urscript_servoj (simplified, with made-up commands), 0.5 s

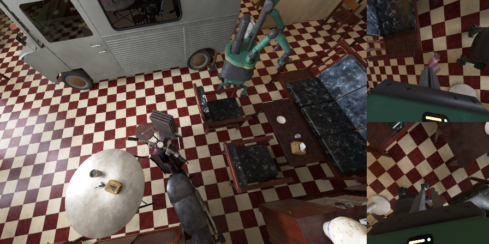R joints 33 11 24 120 -6 50 -5, 404 -264 797, 0 0 -100, -1 -100 0, 20. L joints -9 3 -4 129 -3 28 -82, 454 170 813, 34 0 -94, -94 0 -34, 3. Torso joints 434. Base. Camera -478 -1846 2235, -13 38 -92, 98 19 -6
right: servoj([0.5765, 0.1963, 0.4173, 2.0958, -0.1012, 0.8683, -0.0892])
right: rq_move(208)
left: servoj([-0.1628, 0.0556, -0.0739, 2.2538, -0.0570, 0.4861, -1.4358])
left: rq_move(248)
set_torso([0.434])
set_base([0.000, 0.000, 0.0000])

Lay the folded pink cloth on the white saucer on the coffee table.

left: servoj([-0.1631, 0.0545, -0.0736, 2.2547, -0.0573, 0.4854, -1.4354])
left: rq_move(244)
set_base([0.102, -0.007, -0.2694])
